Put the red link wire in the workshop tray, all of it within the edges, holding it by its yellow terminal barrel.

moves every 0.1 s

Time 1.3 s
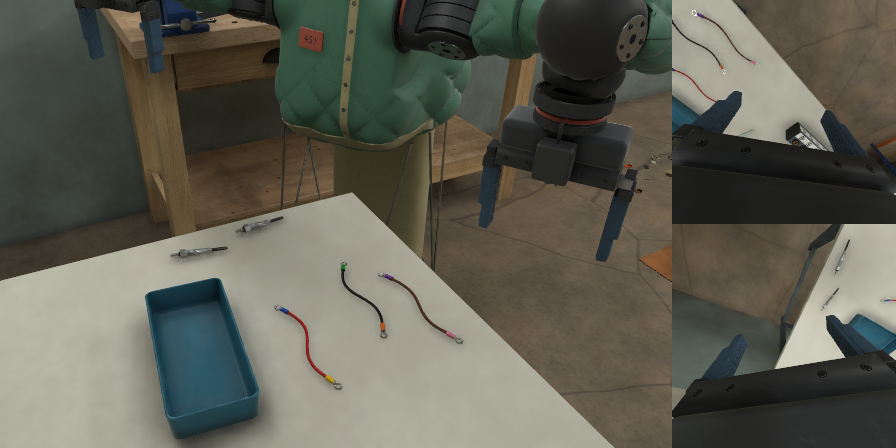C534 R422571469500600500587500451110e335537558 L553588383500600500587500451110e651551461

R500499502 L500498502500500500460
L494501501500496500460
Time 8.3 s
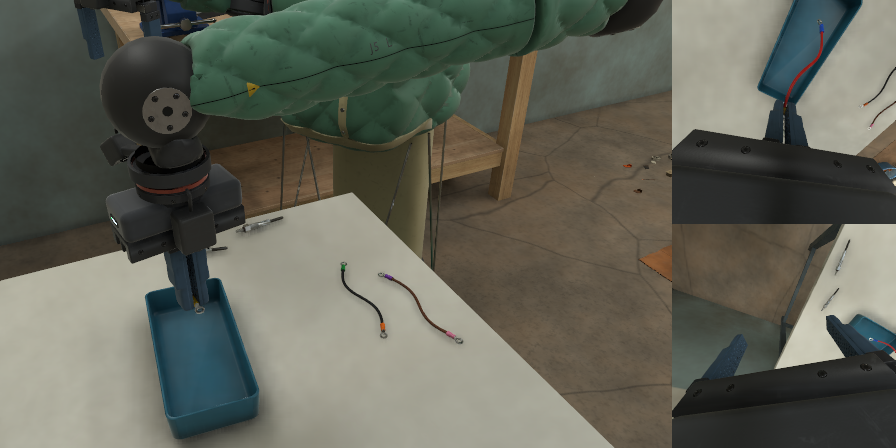C534 R422571469500600500587500451110e335536558 L463598368500600500581500559005e575531430

hold
hold
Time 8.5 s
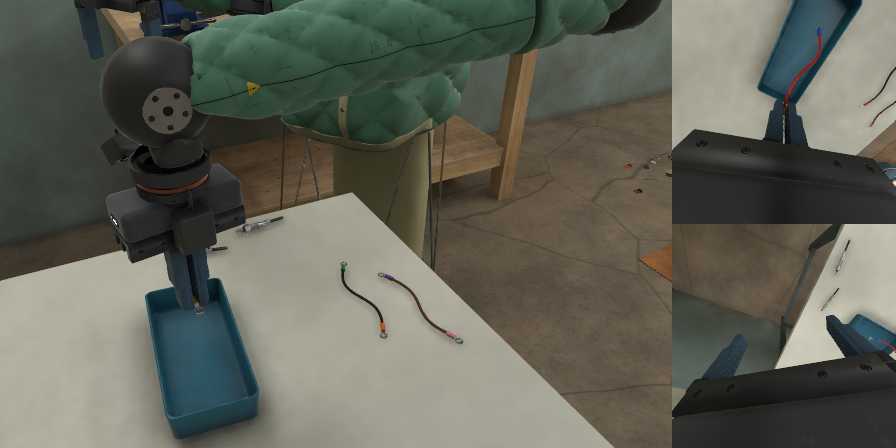C534 R422571469500600500587500451110e335536558 L463598368500600500581500559005e575531430

hold
hold
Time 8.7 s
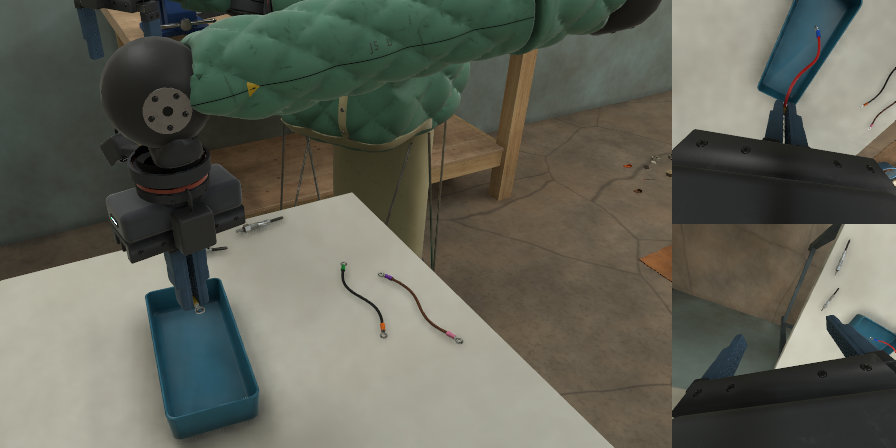C534 R422571469500600500587500451110e335536558 L463598368500600500581500559005e575531430

hold
L499509502500500501500
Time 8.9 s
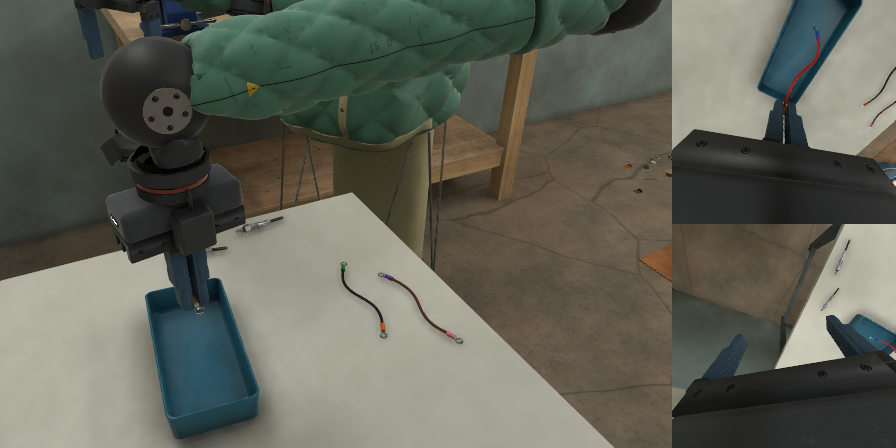C534 R422571469500600500587500451110e335536558 L463598368500600500581500559005e575531430

L499521502
L499532501e490517493
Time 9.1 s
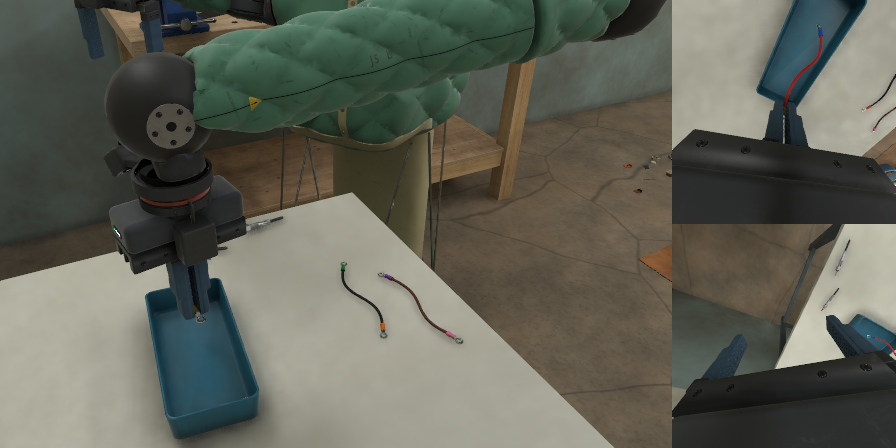C534 R422571469500600500587500451110e335536558 L463603368500600500581500559005e575533429

L499540501e489519493
L500546502e489523492
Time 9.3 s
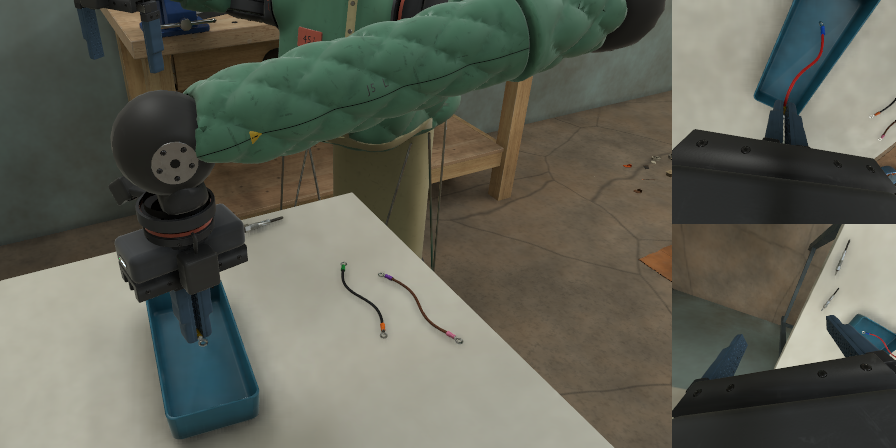C534 R422571469500600500587500451110e335536558 L463612368500600500581500559005e574536428

L500546502e490525492
L500540501500500500500e488523492
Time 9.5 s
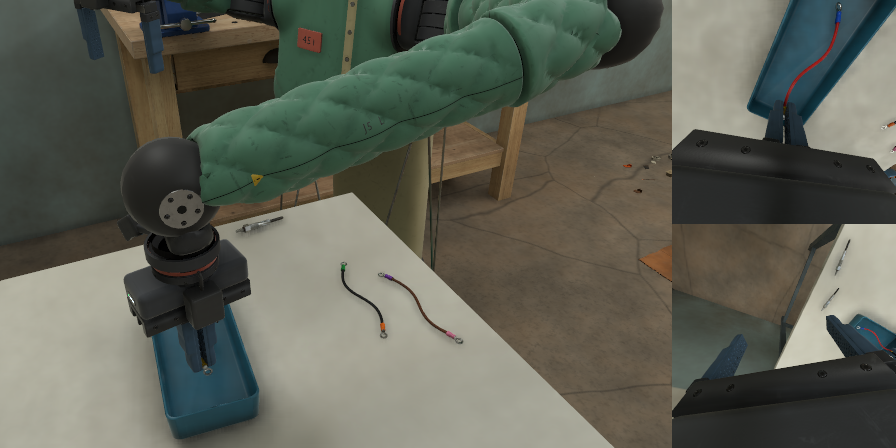C534 R422571469500600500587500451110e335536558 L463622368500600500581500559005e574541426

L500533501e488521493
L500523502e489516495
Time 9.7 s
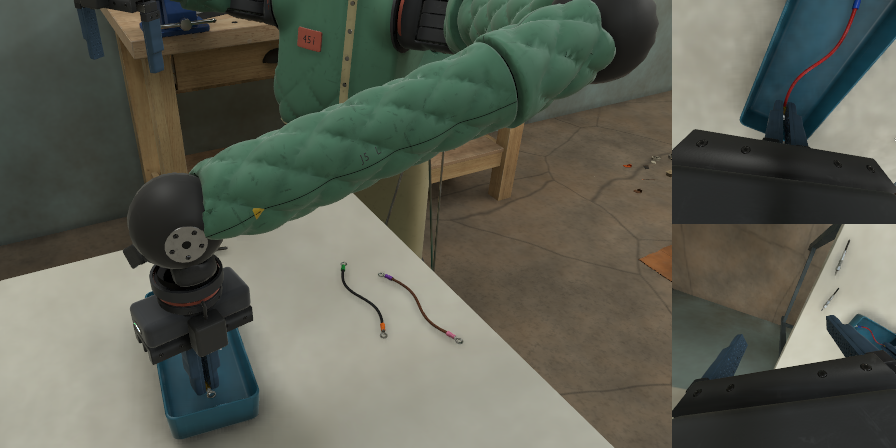C534 R422571469500600500587500451110e335536558 L463630368500600500581500559005e573544425

L500513502
L500504501
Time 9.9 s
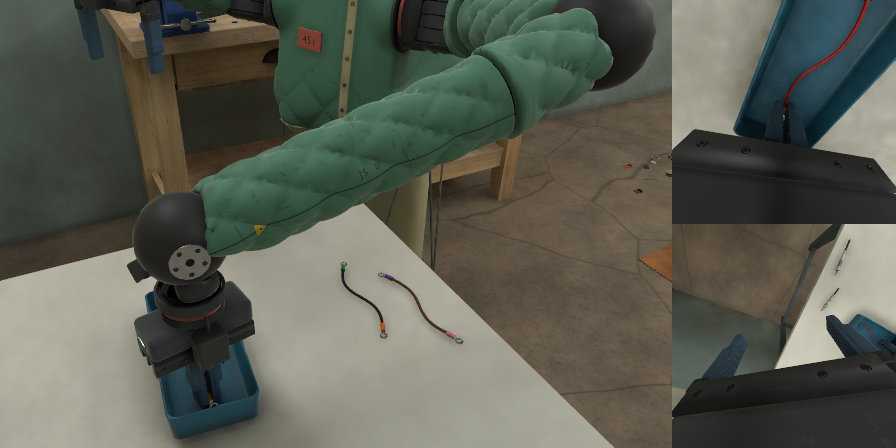C534 R422571469500600500587500451110e335536558 L463634368500600500581500559005e573545425

L500500501
hold
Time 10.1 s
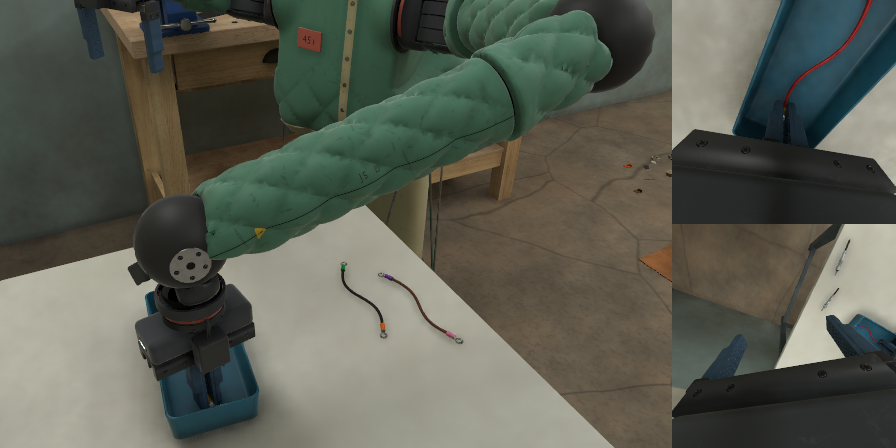C534 R422571469500600500587500451110e335536558 L463634368500600500581500559005e573546425

hold
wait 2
L499498502
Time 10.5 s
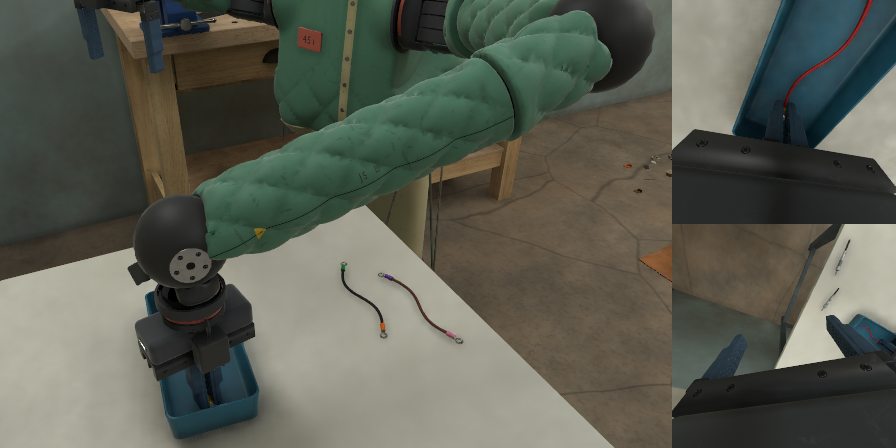C534 R422571469500600500587500451110e335536558 L463634368500600500581500559005e573546425

hold
L499498501
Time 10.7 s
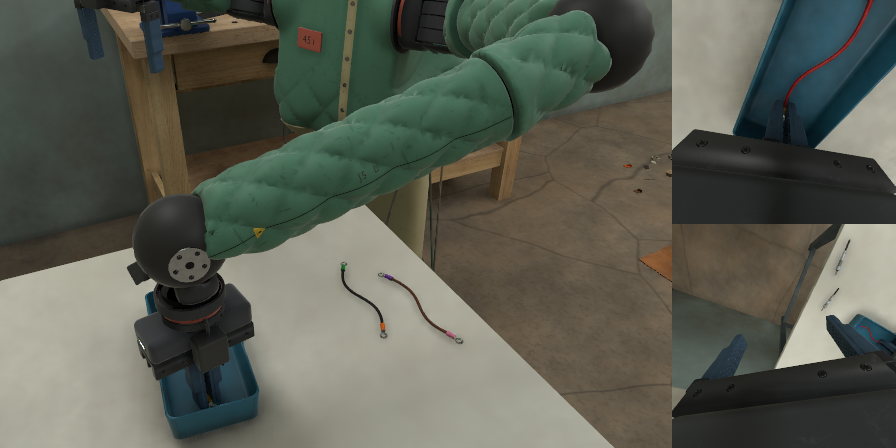C534 R422571469500600500587500451110e335536558 L463634368500600500581500559005e572546425

hold
hold
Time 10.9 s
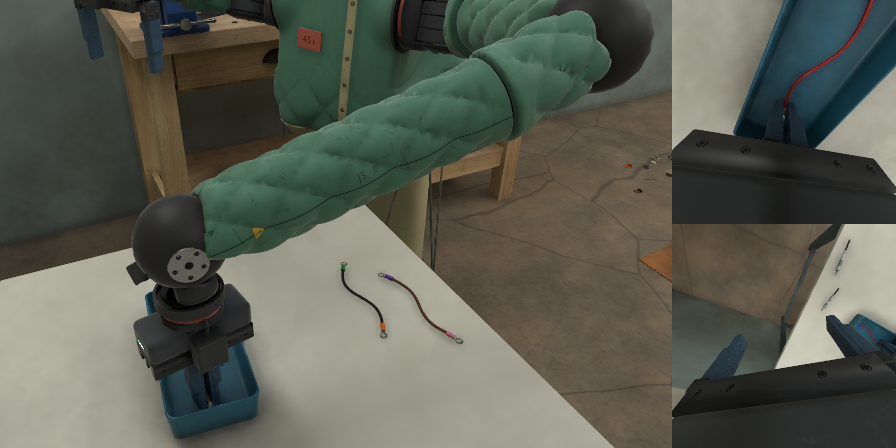C534 R422571469500600500587500451110e335536558 L463634368500600500581500559005e572546425

L500498501500500500516
hold
hold
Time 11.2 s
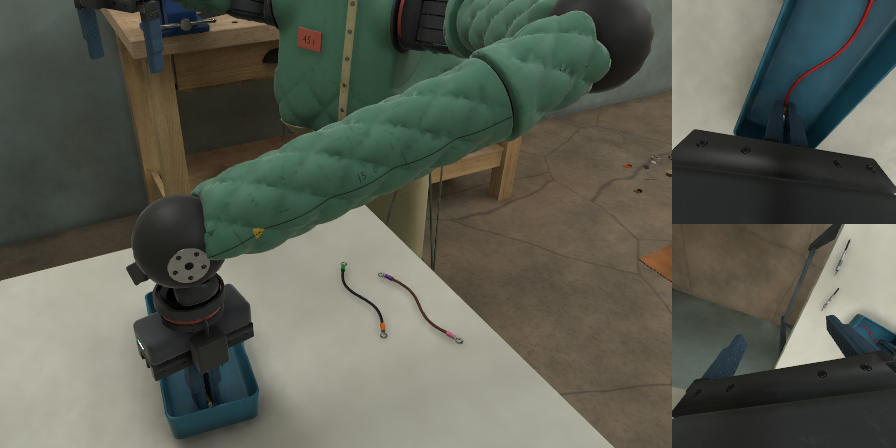C534 R422571469500600500587500451110e335536558 L463634368500600500581500559006e572546425

hold
L500496501
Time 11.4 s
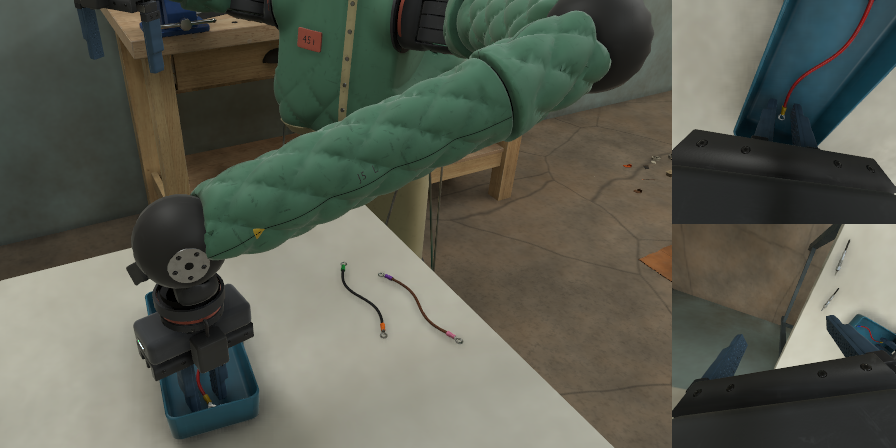C534 R422571469500600500587500451110e335536558 L463634368500600500581500559021e572546425

L500486501
L500473502
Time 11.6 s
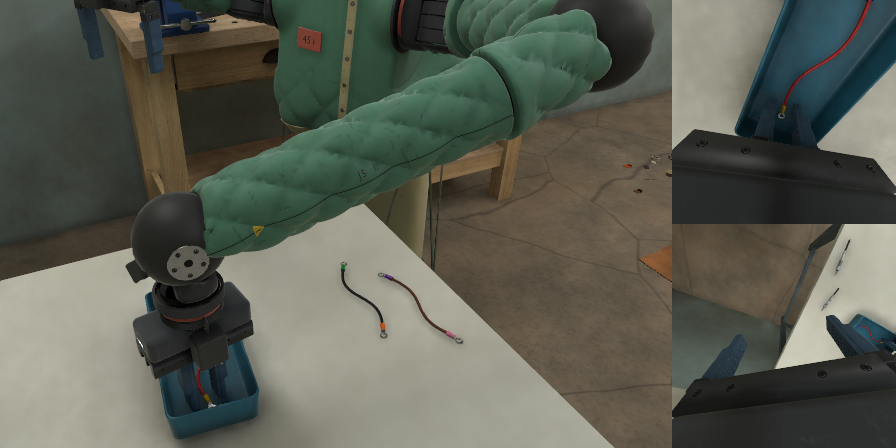C534 R422571469500600500587500451110e335536558 L463632368500600500581500559021e573545425

L500459502e495487503
L501451501e493482504
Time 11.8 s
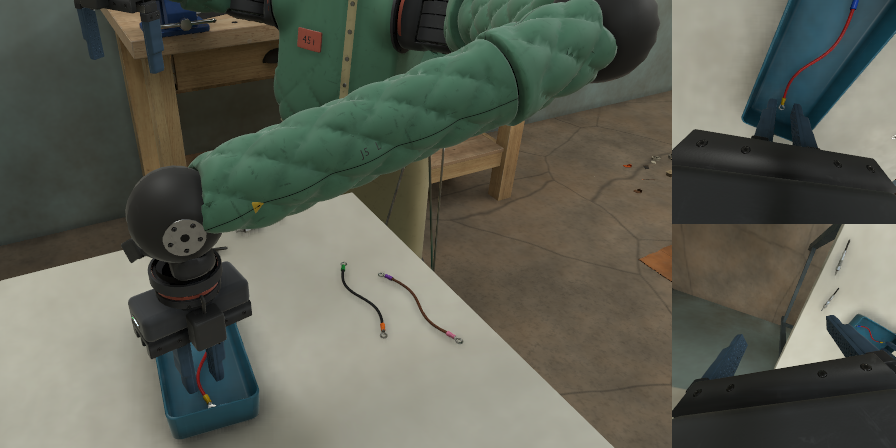C534 R422571469500600500587500451110e335536558 L463624368499600500581500559021e574541426

L500452501
L500460501
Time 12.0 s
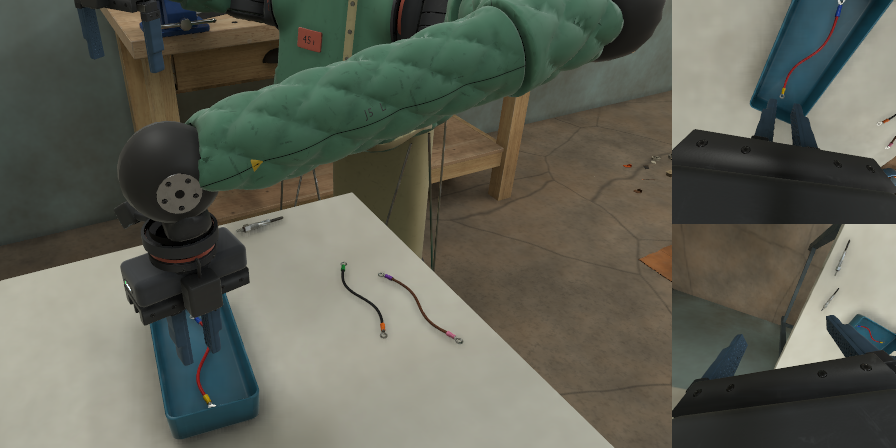C534 R422571469500600500587500451110e335536558 L463614368499600500581500559021e574537428

L500476501
hold
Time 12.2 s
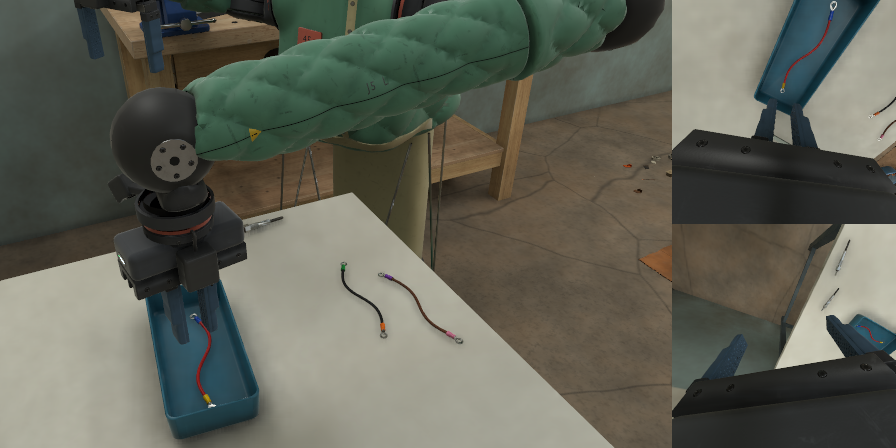C534 R422571469500600500587500451110e335536558 L463608368500600500581500559021e574535428

hold
hold
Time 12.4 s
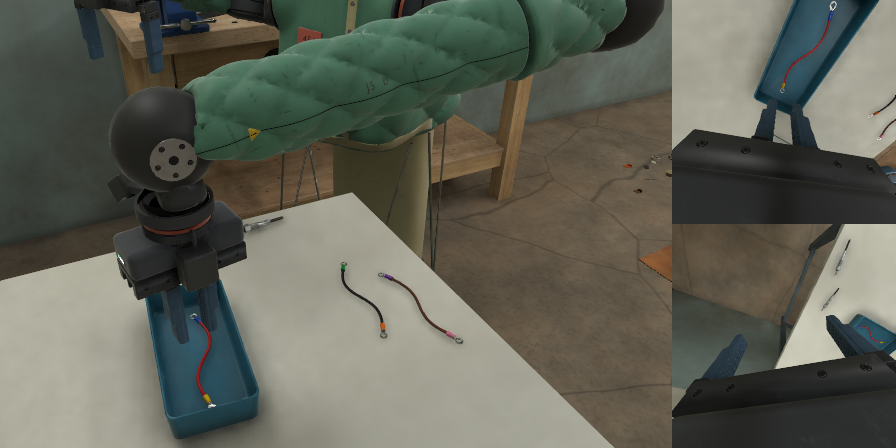C534 R422571469500600500587500451110e335536558 L463608368500600500581500559021e574535428

hold
hold
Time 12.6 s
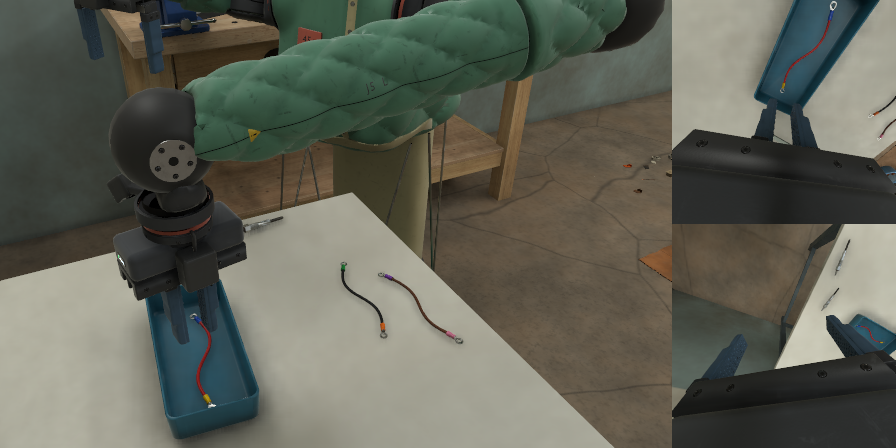C534 R422571469500600500587500451110e335536558 L463608368500600500581500559021e574535428

hold
hold
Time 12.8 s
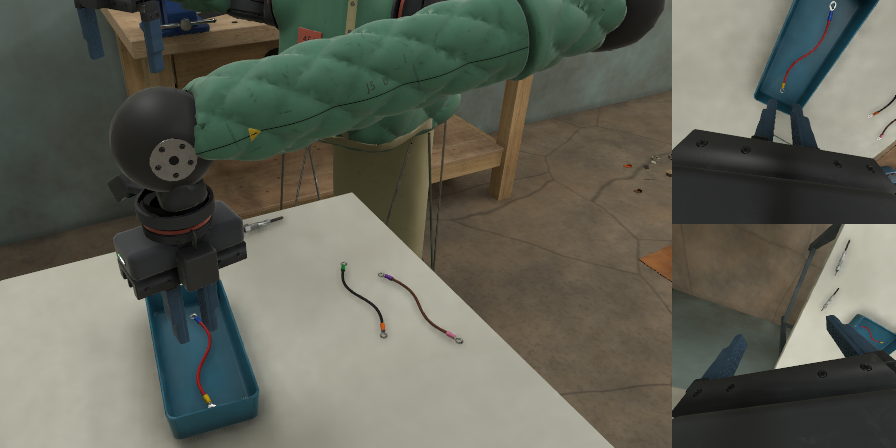C534 R422571469500600500587500451110e335536558 L463608368500600500581500559021e574535428

hold
hold
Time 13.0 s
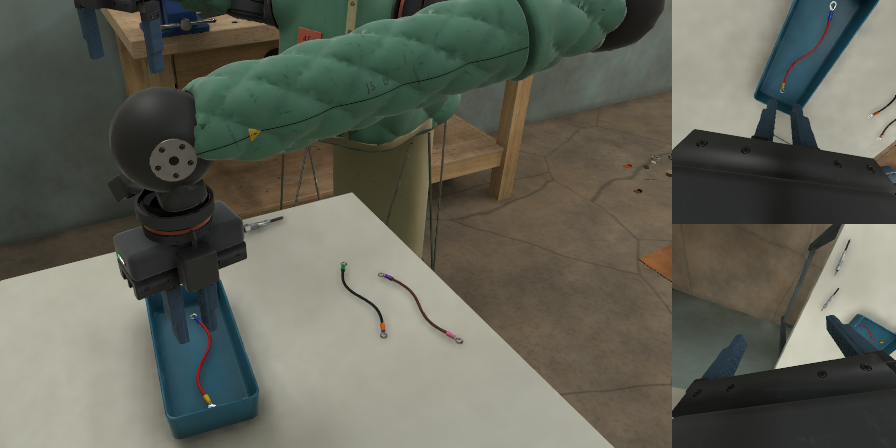C534 R422571469500600500587500451110e335536558 L463608368500600500581500559021e574535428

hold
hold
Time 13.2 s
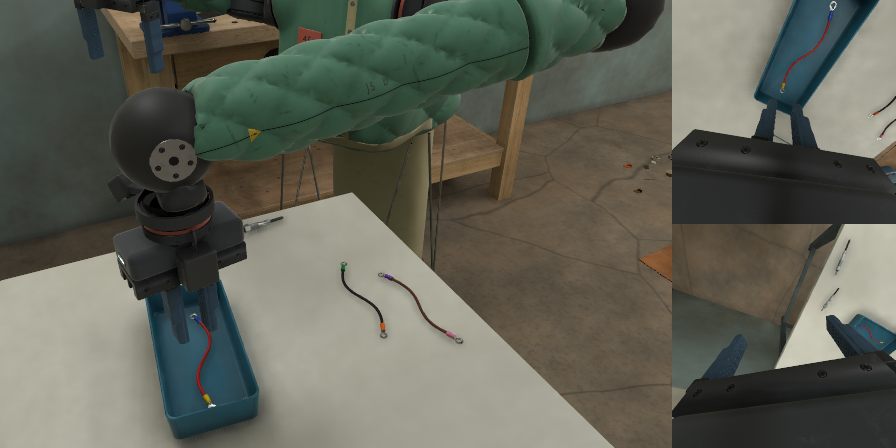C534 R422571469500600500587500451110e335536558 L463608368500600500581500559021e574535428

done
